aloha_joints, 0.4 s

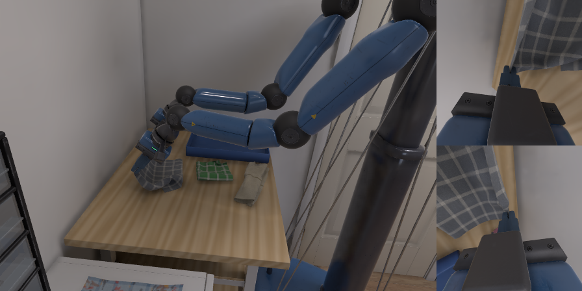R joints -5 23 73 -3 -58 -84, 704 -164 103, 60 2 -80, 80 -1 60, 3. L joints -19 27 65 -11 -57 -68, 704 41 102, 60 -3 -80, -80 -1 -60, 2. Torso joints 798. Base. Camera 480 828 583, -3 -90 -44, -100 0 6
[-0.330, 0.479, 1.127, -0.197, -0.995, -1.187, 0.02, -0.095, 0.393, 1.267, -0.044, -1.020, -1.464, 0.03, 0.798, 0.000, 0.000, 0.000]

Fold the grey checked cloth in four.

[-0.357, 0.366, 1.490, -0.176, -1.295, -1.216, 0.04, -0.105, 0.290, 1.608, -0.041, -1.315, -1.467, 0.04, 0.798, 0.000, 0.000, 0.000]
